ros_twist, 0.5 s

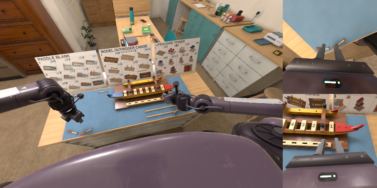R 440 -263 133, 72 0 -69, 9 -99 10, 30. L 381 327 111, -4 16 -99, -62 -78 -10, 29. Base. Camera 123 -15 684, 53 -11 -84, -20 -98 0

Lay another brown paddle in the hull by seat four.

right_twist: {linear: {x: -0.020, y: -0.073, z: -0.003}, angular: {x: -0.32, y: 0.71, z: 0.48}}
right_gripper: {position: 0.030}
left_twist: {linear: {x: -0.063, y: -0.033, z: -0.050}, angular: {x: 0.32, y: 0.32, z: -0.82}}
left_gripper: {position: 0.029}
cmd_vel: {linear: {x: 0.000, y: 0.000}, angular: {z: 0.000}}
